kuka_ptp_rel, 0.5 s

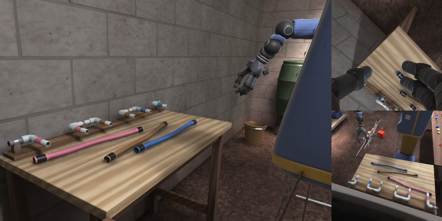R joints 36 101 -33 135 -57 -6 -11, 585 -508 208, 53 13 -84, -68 65 -33, 50, tips 0 -37 176, 15 36 178, -15 36 178. Torso joints 624. Base. Camera -27 760 395, 65 -72 -24, -74 -67 4

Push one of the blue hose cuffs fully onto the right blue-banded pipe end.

PTP_REL {A1 3.19, A2 -16.12, A3 6.05, A4 -1.75, A5 -18.84, A6 -5.32, A7 -1.59}
GRIP(51.1)
